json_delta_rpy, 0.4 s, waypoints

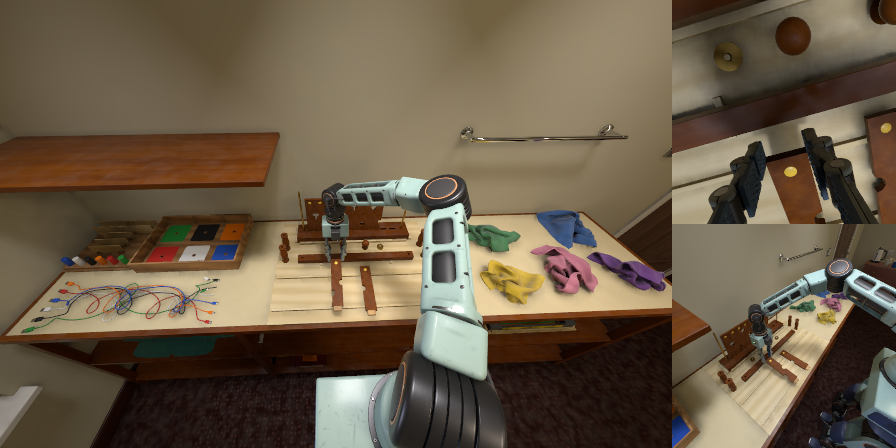R 555 108 83, -13 -1 -99, -2 -100 1, 40. Base. Camera 2 132 814, 71 -3 -71, -4 -100 0

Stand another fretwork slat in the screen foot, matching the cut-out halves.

{"arm": {"position": {"x": 20.5, "y": -53.2, "z": 79.0}, "rotation": {"roll": -1.8, "pitch": -22.8, "yaw": -3.2}, "grip": 0.23}, "base": {"forward": 0.0, "left": -0.1, "turn_left": 0.0}}
